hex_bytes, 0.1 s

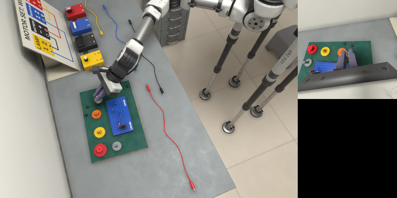R -230 859 442, -63 71 -33, -47 -1 88, 9. Base. Camera 1756, -2 89 45, 100 2 0

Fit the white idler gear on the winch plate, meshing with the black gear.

7E16D97CD8598007A1FF4804800801
